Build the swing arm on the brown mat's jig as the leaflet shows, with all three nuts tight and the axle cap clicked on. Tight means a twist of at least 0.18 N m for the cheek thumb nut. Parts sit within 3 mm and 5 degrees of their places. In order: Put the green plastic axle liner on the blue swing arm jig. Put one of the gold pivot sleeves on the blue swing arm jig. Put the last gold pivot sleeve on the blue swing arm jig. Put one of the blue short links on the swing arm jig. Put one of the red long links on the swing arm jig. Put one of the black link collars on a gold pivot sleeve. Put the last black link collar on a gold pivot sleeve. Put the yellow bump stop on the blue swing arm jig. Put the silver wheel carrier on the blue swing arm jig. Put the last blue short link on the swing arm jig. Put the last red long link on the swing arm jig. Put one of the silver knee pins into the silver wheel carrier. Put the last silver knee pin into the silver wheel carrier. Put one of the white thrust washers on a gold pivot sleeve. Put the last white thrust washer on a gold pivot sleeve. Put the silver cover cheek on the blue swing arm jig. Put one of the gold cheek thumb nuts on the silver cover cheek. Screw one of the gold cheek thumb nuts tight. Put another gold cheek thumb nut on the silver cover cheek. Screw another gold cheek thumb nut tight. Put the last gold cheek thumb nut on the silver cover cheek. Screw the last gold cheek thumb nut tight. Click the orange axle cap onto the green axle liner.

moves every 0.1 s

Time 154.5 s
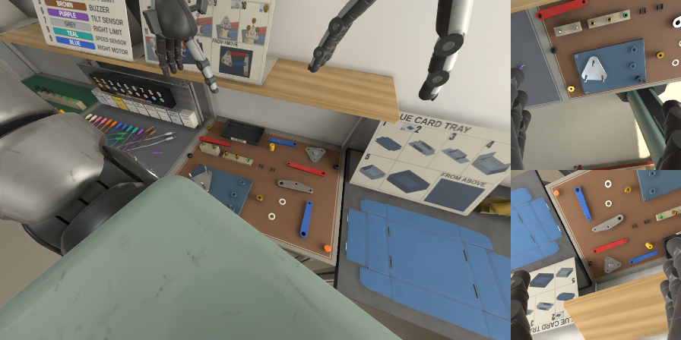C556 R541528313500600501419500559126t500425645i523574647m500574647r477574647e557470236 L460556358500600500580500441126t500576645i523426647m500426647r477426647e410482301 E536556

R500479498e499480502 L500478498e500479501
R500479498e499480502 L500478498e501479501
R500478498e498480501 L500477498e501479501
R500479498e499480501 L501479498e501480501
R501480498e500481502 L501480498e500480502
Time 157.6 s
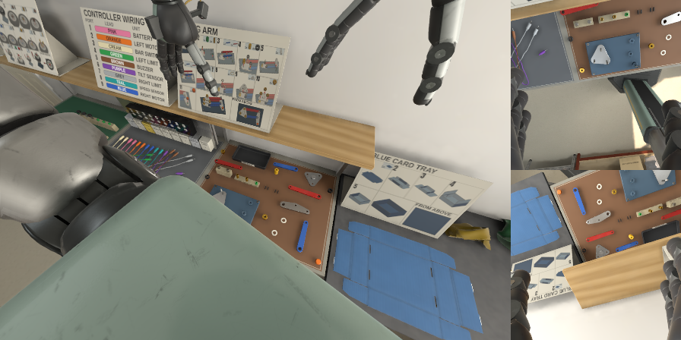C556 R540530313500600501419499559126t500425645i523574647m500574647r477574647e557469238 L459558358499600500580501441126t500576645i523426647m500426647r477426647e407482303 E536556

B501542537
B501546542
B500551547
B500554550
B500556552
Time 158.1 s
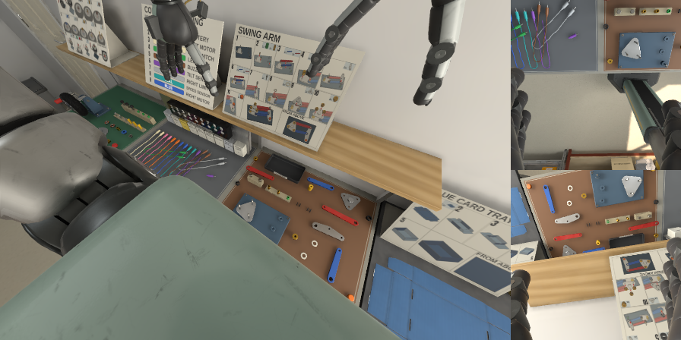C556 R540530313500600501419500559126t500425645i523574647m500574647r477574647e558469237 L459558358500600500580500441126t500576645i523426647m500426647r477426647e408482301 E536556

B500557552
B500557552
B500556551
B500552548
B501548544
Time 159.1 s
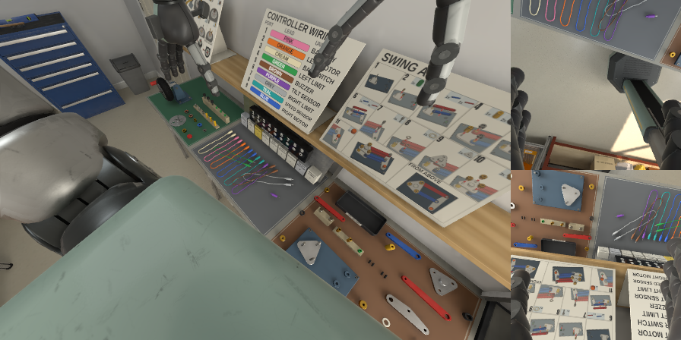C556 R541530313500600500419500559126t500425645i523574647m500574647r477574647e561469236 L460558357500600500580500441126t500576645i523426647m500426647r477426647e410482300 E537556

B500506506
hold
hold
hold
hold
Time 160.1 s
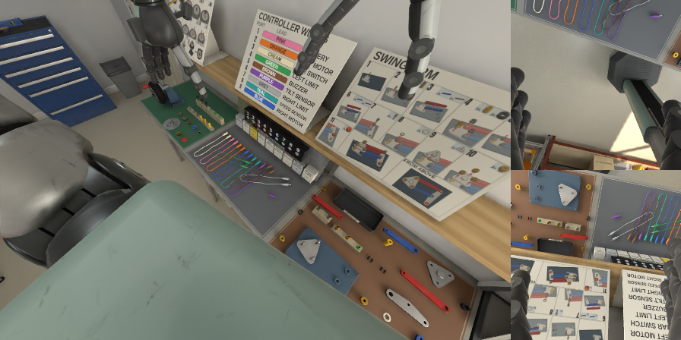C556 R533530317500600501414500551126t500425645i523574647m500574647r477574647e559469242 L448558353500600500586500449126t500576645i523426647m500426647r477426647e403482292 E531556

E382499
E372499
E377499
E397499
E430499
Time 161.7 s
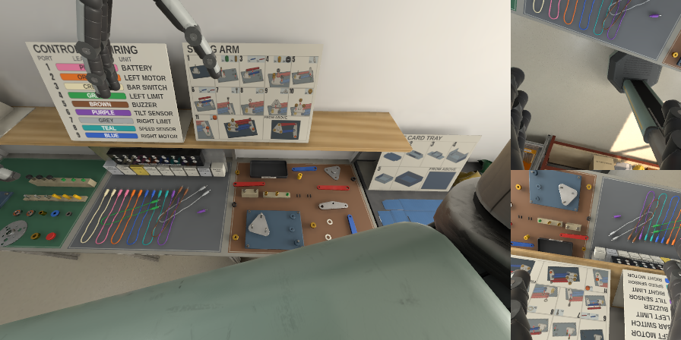C556 R466530315500600500403500477126t500425645i523583643m500574647r477583643e536469280 L379558283500600500597500523126t500576645i523426647m500426647r477426647e389482207 E487556

Ri500516489r500516489
Ri500512491r500512491
Ri500508493r500508493
Ri500505496r500505496
hold
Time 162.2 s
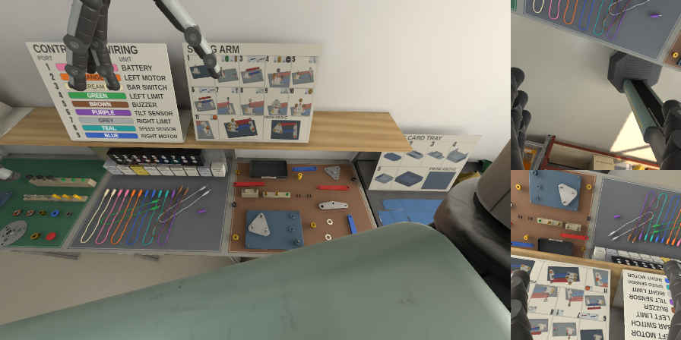C556 R466530315500600500403500477126t500424645i523602629m500574647r477602629e536469280 L379558283500600500597500523126t500576645i523426647m500426647r477426647e389482207 E487556

R502500499
R502502500500499500500
R503506502499497500500
R504510505499495500500
R504515507499493501500
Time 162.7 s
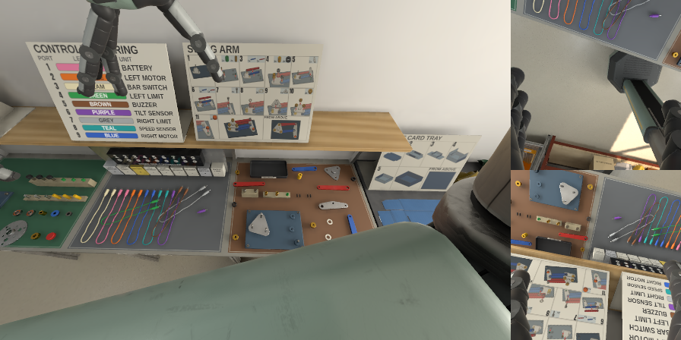C556 R466534317500600499404500472126t500424645i523603629m500574647r477603629e537470283 L379558283500600500597500523126t500576645i523426647m500426647r477426647e389482208 E487556

R504519508498490501500
R505524509497489502500e507512528
R504527510498487503500e509516533
R504531510498485503500e511518535
R503534509498484504500e513521536
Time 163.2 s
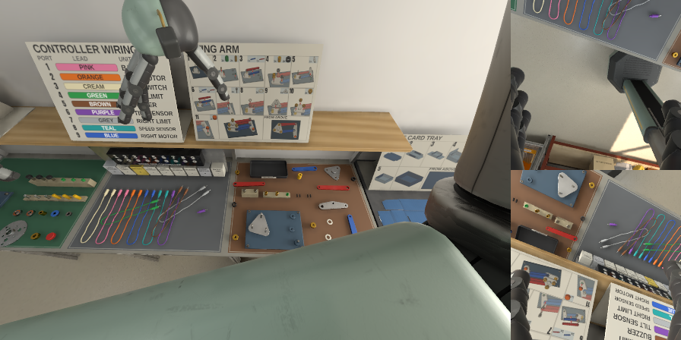C556 R467549323497600495414494449126t500424645i523603629m500574647r477603629e542477298 L379558283500600500597500523126t500576645i523426647m500426647r477426647e389482207 E487556

R502536507497484506500e516525537
R502538506498484508500e518529537
R501540505498483509500e520534538
R500540503499484511500e520538537
R499540501499484512500e523542535
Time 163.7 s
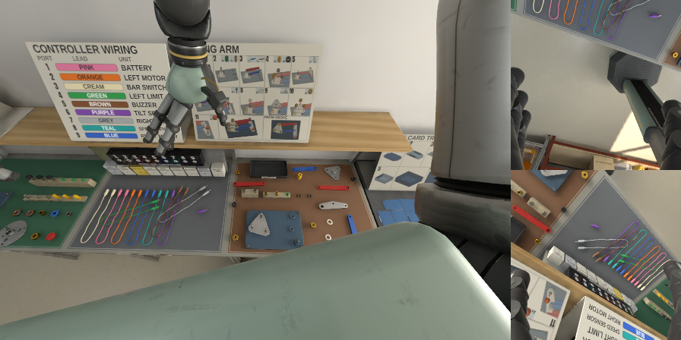C556 R466571326483598488436480426126t500424645i523603629m500574647r477603629e552494318 L379558283500600500597500523126t500576645i523426647m500426647r477426647e389482207 E487556

R499539499500485514500e524545532
R499537497501487515500e526549529
R499534496502489515500e527550524
R500532495502491515500e527551519
R500530495503492516500e528551514
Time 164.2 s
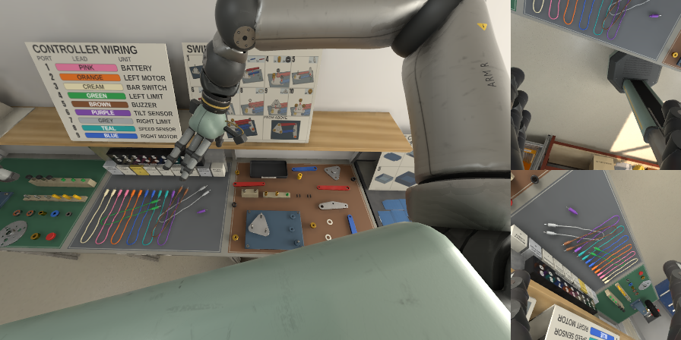C556 R464590325461591484461468414126t500424645i523603629m500574647r477603629e566520332 L379558282500600500597500523126t500576645i523426647m500426647r477426647e389482207 E487556

R502526496504494515500e529549509
R504524496505497514500e530549505
R505522496506498514500e528548500
R507518496506499512500e528543497
R508516497506501511500e527540493 Le500500502
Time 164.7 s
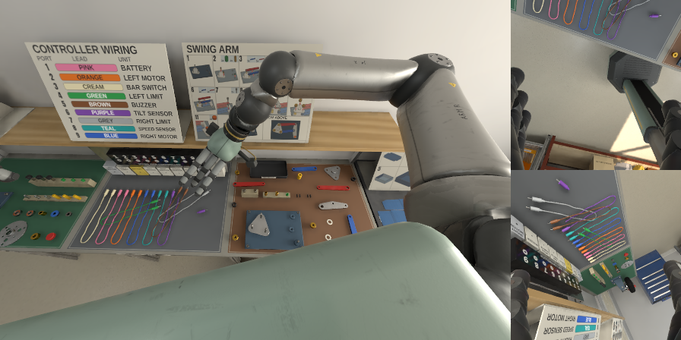C556 R466602324440580491474469409126t500424645i523603629m500574647r477603629e581545334 L379558282500600500597500523126t500576645i523426647m500426647r477426647e388482207 E487556

R509514498506502510500e525535491
R510513498506502508500e524533489
R511511499505503506500e521528489
R511509499505503505500e519521489
R510508499505503504500e516520489
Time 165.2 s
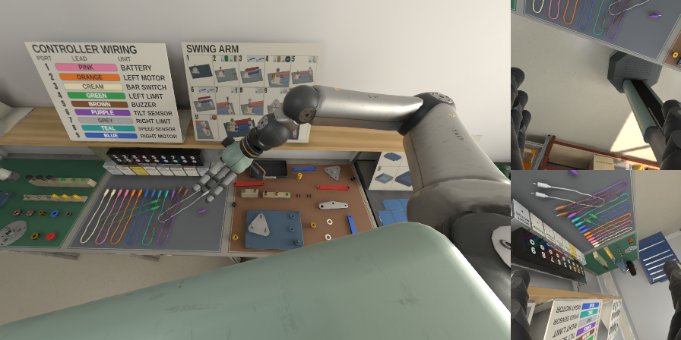C556 R471609324430572502472476407126t500424645i523603629m500574647r477603629e594561329 L379558283500600500597500523126t500576645i523426647m500426647r477426647e388482207 E487556

R509506499504503503500e514517490
R508505499503502502500e511512492
R507503499503502502500
R505502499
hold
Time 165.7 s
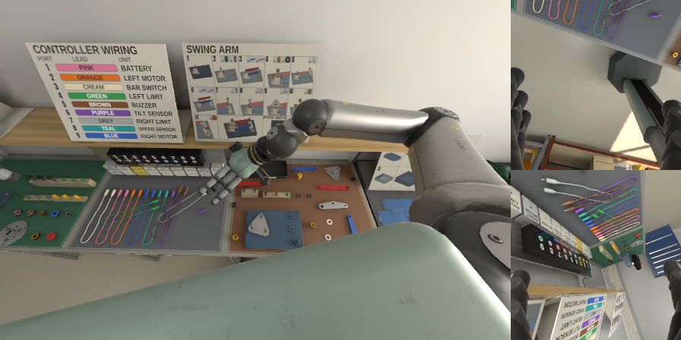C556 R474611324428569508470479407126t500424645i523603629m500574647r477603629e599567324 L379559283500600500597500523126t500576645i523426647m500426647r477426647e388482207 E487556

hold
hold
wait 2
R502498498
R502498497
hold
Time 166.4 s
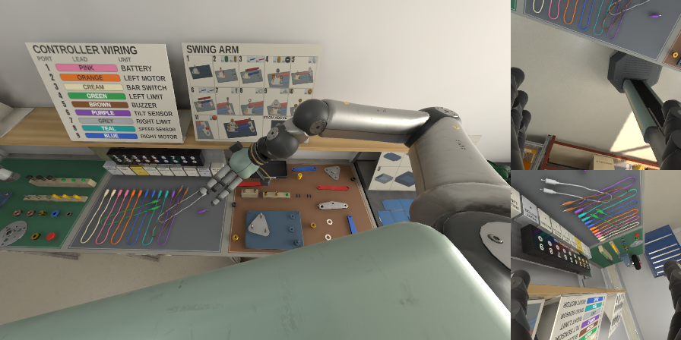C556 R474611324428569508470479407126t500424645i523603629m500574647r477603629e600567324 L379559283500600500597500523126t500576645i523426647m500426647r477426647e388482207 E487556

hold
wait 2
R500500499500501501500
R498502499500502502500
R496504499500503503500e499513497
R494507500500505504500e499516496
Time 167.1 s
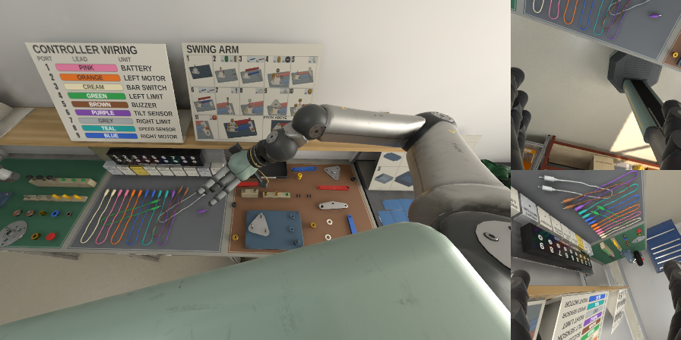C556 R472612324426567510467478408126t500424645i523603629m500574647r477603629e600569324 L379558283500600500597500523126t500576645i523426647m500426647r477426647e388482207 E487556

R494509500499506505500e500520493
R494510500499508506500e501524490
R494513500499510506500e501526489
R496516500498512505500e501528487
R499518501497514505500e502530483
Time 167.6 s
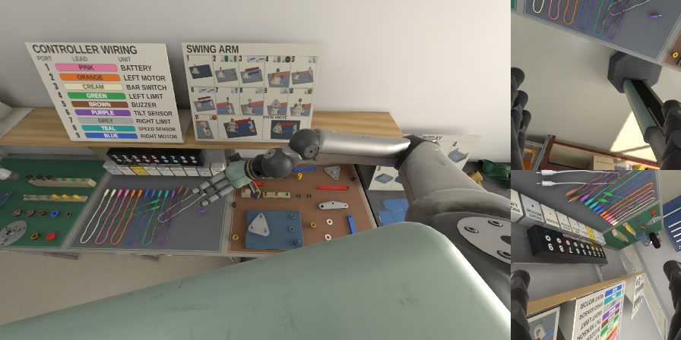C556 R469620325423560522454471416126t500424645i523603629m500574647r477603629e600582319 L379558283500600500597500523126t500576645i523426647m500426647r477426647e388482207 E487556

R503521501497516504500e504532479
R508524501496518502500e504532477
R512528499495519501500e504531474
R516531497494519499500e505530471
R522534495493520497500e505528469
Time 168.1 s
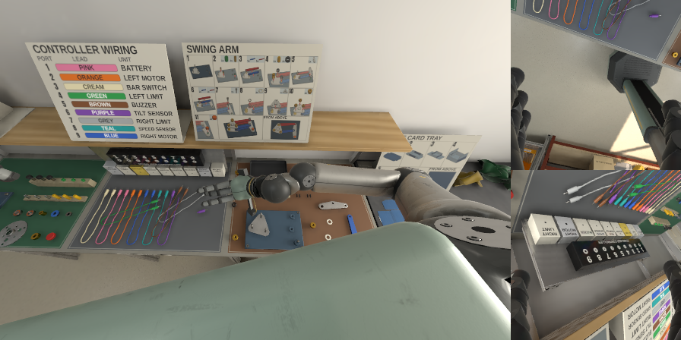C556 R475635326433563540429463440126t500424645i523603629m500574647r477603629e602599306 L379558283500600500597500523126t500576645i523426647m500426647r477426647e388482207 E487556

R526535492493520495500e505526469
R529536487492519493500e505524468
R531535483491518492500e505520468
R532533481491517491500e505516469
R532531479491515491500e504514471
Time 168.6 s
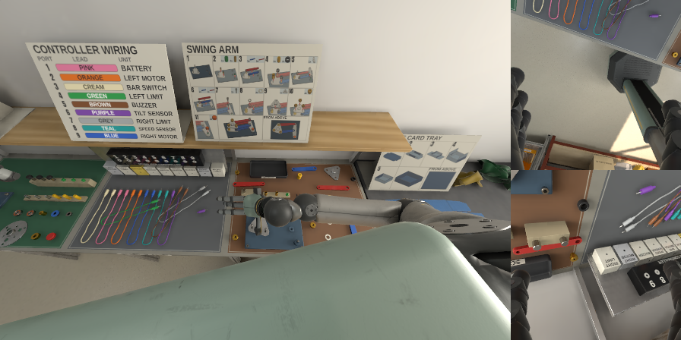C556 R492655318459578547409468474126t500424645i523603629m500574647r477603629e605611288 L379559283500600500597500523126t500576645i523426647m500426647r477426647e388482207 E487556

R530527477491513491500e504512474
R527523478492511491500e503510478
R524519480493509492500
R519515482494507494500
R514509487496505496500
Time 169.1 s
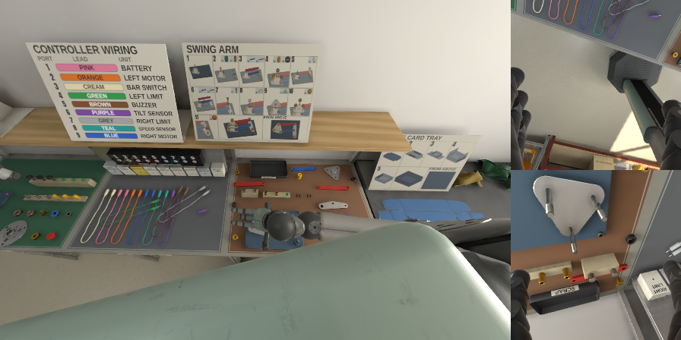C556 R505666308478588541403478494126t500424645i523603629m500574647r477603629e608615276 L379558283500600500597500523126t500576645i523426647m500426647r477426647e388482208 E487556

R508505492498503497500
R504502496
hold
hold
hold
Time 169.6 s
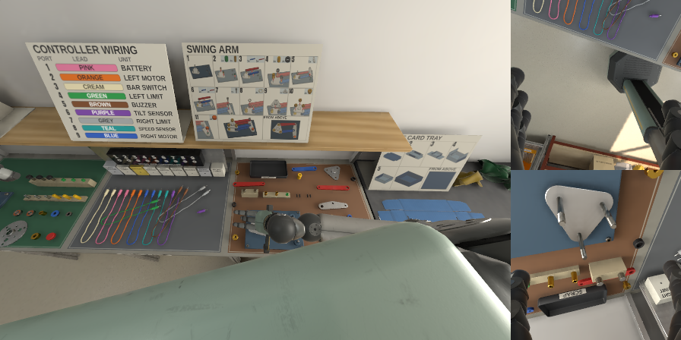C556 R506667307480589541402480496126t500424645i523603629m500574647r477603629e608615276 L379558283500600500597500523126t500576645i523426647m500426647r477426647e388482208 E487556

R504500499497500499500t500501500m500499500
R510502500495500498500t500505500m500495500e490523431
R518504499493501497500t500508500m500492500e480522419
R521503502493501496500t500510500m500490500e465519421
R524506501491501495500t500510500m500490500e455515430
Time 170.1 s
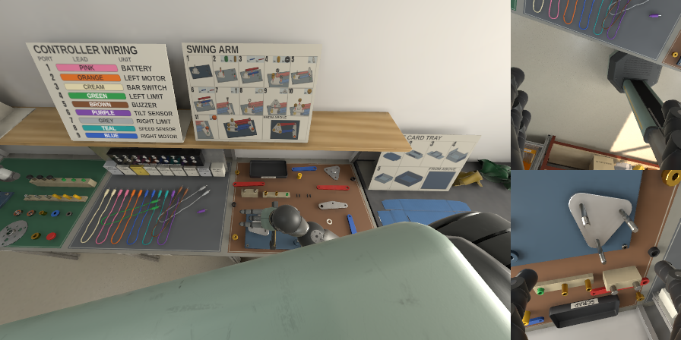C556 R514669307485594530401484498112t500434645i523603629m500563647r477603629e597625241 L379558283500600500597500523126t500576645i523426647m500426647r477426647e388482208 E487556

R525507503491501495500t500509500m500490500
R524507503491501495500t500507499m500490499
R524506503491500495500t500506499m500491499
R524505502491500495500t500506500m500496500
R524506501491501495500t500505500
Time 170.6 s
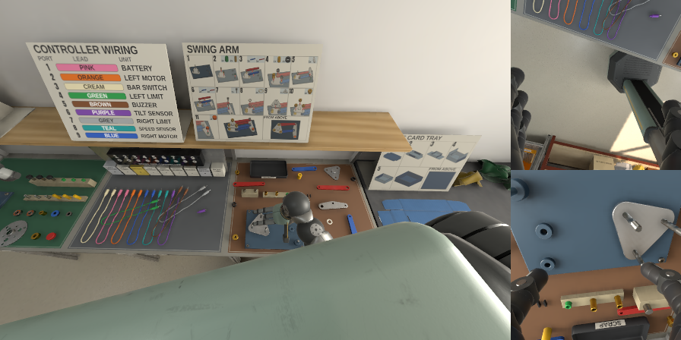C556 R526673308493599512400493501090t500444645i523603629m500552646r477603629e575629222 L379559283500600500597500523126t500576645i523426647m500426647r477426647e388482208 E487556

R523505501491501495500t500503501i500498502m500488500r500498502
R521505500491500495500t500498500i500500501m500499500r500500501
R516504500493500496500t500500499m500501500
R511502500496501498500t500503499m500503500
R507501500498501499500t500504500m500502500
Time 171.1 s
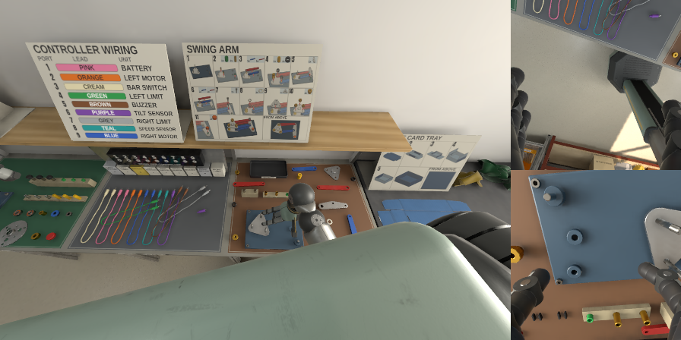C556 R535675308499600500400499502085t500446645i523601630m500549647r477601630e569631225 L379559283500600500597500523126t500576645i523426647m500426647r477426647e388482208 E487556

R503500499t500503500i500501499r500501499
Rt500502500
hold
Ri500502498r500502498
hold
R501500500
hold
R502500500
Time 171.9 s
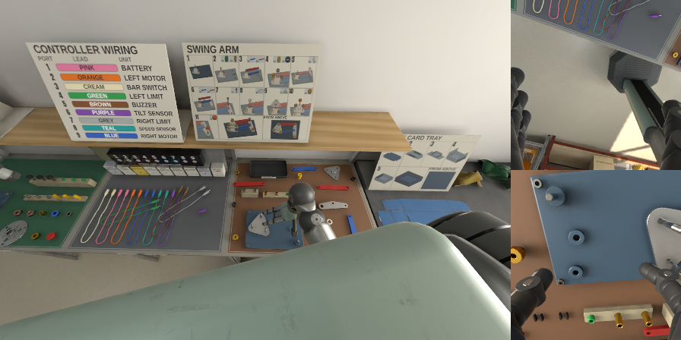C556 R535675308500600500400500503084t500448645i523601631m500550647r477601631e569631225 L379559283500600500597500523126t500576645i523426647m500426647r477426647e388482208 E487556

hold
hold
R501503505500502500500t500501500i500502498m500499500r500502498
R502506511500504500500t500505500m500495500
R504508516500506500500t500508498m500492497
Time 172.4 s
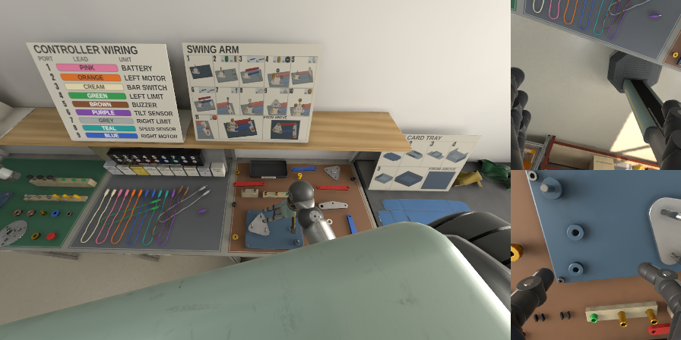C556 R536677312500600499400500507079t500450645i523600631m500547647r477600631e568632227 L379559283500600500597500523126t500576645i523426647m500426647r477426647e388482208 E487556

R504509519500507500500t500511493m500490492
R504510520500508500500t500509492m500489488
R504510521501510500500t500507491m500490487
R504510522501512500500t500507489m500490491
R504509522501513500500t500509491m500490496
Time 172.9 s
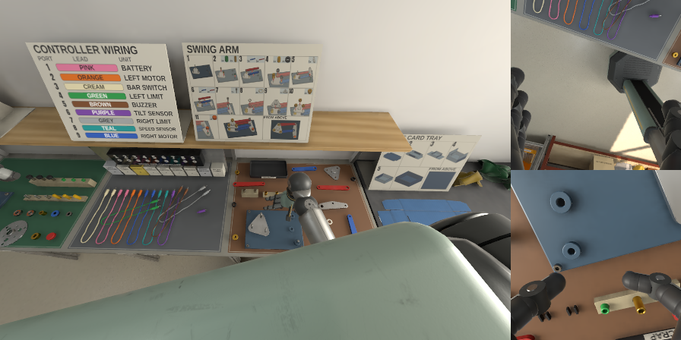C556 R537683323500600500403500525047t500465633i523600631m500530631r477600631e564634236 L379558283500600500597500523126t500576645i523426647m500426647r477426647e388482208 E487556

R504508522500513499500t500507494m500490499
R504508522500514499500t500506498m500495500
R504508523501515500500t500504500m500495500
R504509523501514500500t500504501
R504510521501512500500t500505501
